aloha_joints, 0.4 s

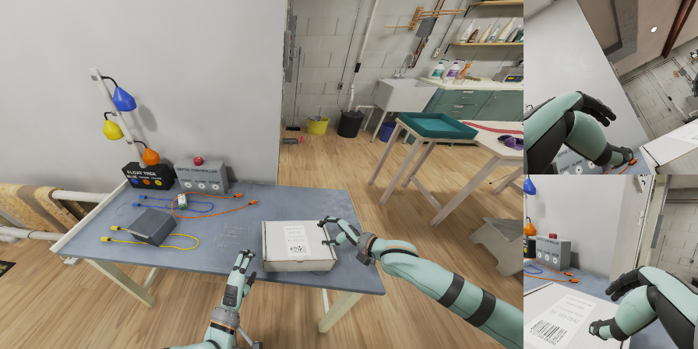R joints 24 59 -41 112 49 -20 62, 470 -150 137, 14 69 -72, 94 13 30, 43, tips 12 12 105, 18 67 105, 4 67 105. L joints 9 36 -71 128 78 82 -98, 338 64 152, 81 -31 -50, -56 -16 -81, 45, tips 13 -11 105, 18 -68 106, 3 -68 105. Torso joints 286. Base. Camera 123 9 646, 78 9 -62, 11 -99 -1
[0.166, 0.631, -1.233, 2.226, 1.364, 1.424, -1.706, 0.55, 0.013, -0.011, 0.105, 0.018, -0.068, 0.106, 0.003, -0.068, 0.105, 0.411, 1.030, -0.710, 1.963, 0.847, -0.357, 1.078, 0.53, 0.012, 0.012, 0.105, 0.018, 0.067, 0.105, 0.004, 0.067, 0.105, 0.286, 0.000, 0.000, 0.000]

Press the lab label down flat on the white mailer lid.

[0.165, 0.631, -1.233, 2.226, 1.363, 1.424, -1.705, 0.55, 0.013, -0.011, 0.105, 0.018, -0.068, 0.106, 0.003, -0.068, 0.105, 0.693, 1.307, -1.059, 1.869, 1.083, -0.013, 0.923, 0.55, 0.012, 0.011, 0.105, 0.017, 0.067, 0.105, 0.004, 0.067, 0.105, 0.286, 0.000, 0.000, 0.000]
